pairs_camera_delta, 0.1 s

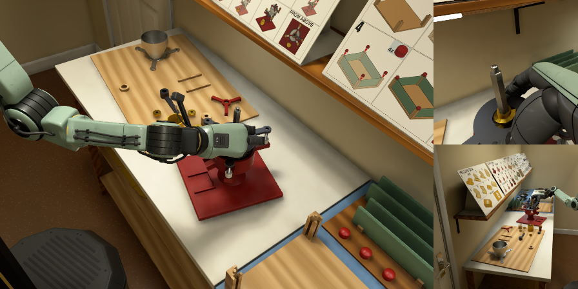R 42 -25 1011, 12 0 99, 99 4 -12, 89, tips 18 1 149, 30 98 151, 7 122 150, -14 51 67. Base. Camera 885, 3 -70 -71

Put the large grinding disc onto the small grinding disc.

position x=+0 y=+2 z=+1 rotation rx=+0.0 ry=+0.1 rz=-0.1 grip=-14 thumb thumb_x=+1 thumb_y=+33 thumb_z=-1 index index_x=+0 index_y=-1 index_z=+0 middle middle_x=+2 middle_y=-29 middle_z=-2 ring ring_x=+0 ring_y=+0 ring_z=+0
